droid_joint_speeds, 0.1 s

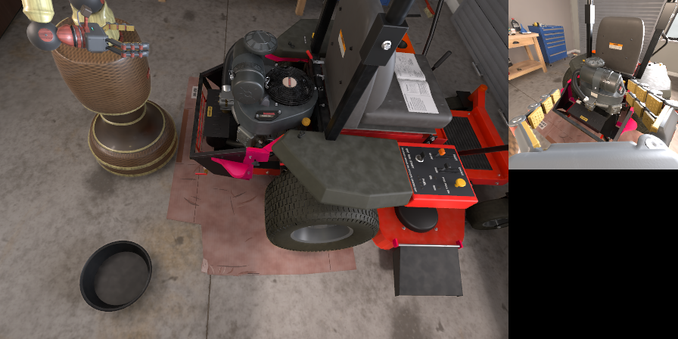R joints 84 -1 24 118 61 91 30, 302 -280 1046, 83 48 -29, 52 -85 8, 132. Torso joints 80. Camera 613 -1182 1727, 10 51 -86, 99 -1 11

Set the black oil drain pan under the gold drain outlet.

[-0.01, 0.00, -0.01, 0.00, 0.01, 0.00, 0.03, 0.00, 0.000]
